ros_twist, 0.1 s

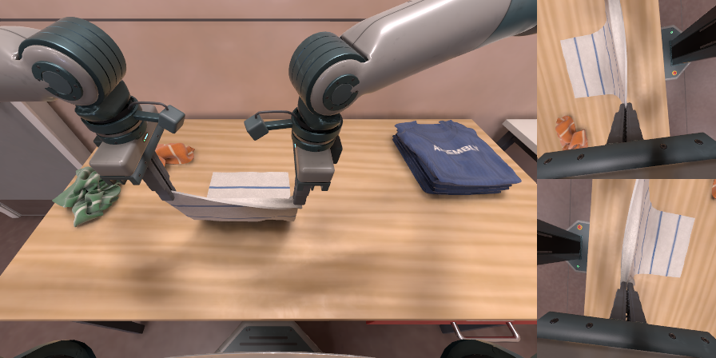R 394 -65 1065, 5 0 -100, 100 -1 5, 3. L 396 207 1078, 5 0 -100, -100 1 -5, 3. Base. Head 0 50. Camera 132 1 1439, 64 0 -77, 0 -100 0

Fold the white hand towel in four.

right_twist: {linear: {x: -0.044, y: 0.002, z: -0.029}, angular: {x: 0.00, y: 0.08, z: 0.00}}
right_gripper: {position: 0.006}
left_twist: {linear: {x: -0.046, y: 0.002, z: -0.026}, angular: {x: 0.03, y: 0.07, z: 0.00}}
left_gripper: {position: 0.002}
cmd_vel: {linear: {x: 0.000, y: 0.000}, angular: {z: 0.00}}
head: {pan: 0.00, tilt: 0.00}
